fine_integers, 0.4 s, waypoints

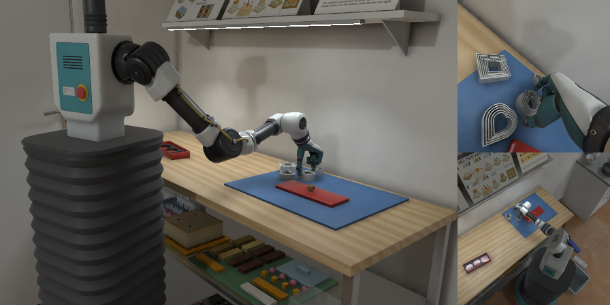R 567 -469 42, 0 0 -100, 96 -29 0, 44, tips 14 6 125, 15 88 126, 7 44 70, -10 41 61, -22 39 55. Base. Camera -915 -1019 500, 83 50 -25, 52 -85 1
56732,-46903,4173,25234,18684,-35,4440,1449,627,12468,1486,8765,12564,659,4369,6951,-981,4112,6072,-2156,3942,5536,0,0,0

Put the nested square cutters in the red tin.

51347,-52388,6939,24207,19983,-51,2293,1450,2209,12480,1483,6838,12575,659,4313,7439,-981,4013,6592,-2151,3922,5937,1,-1,0
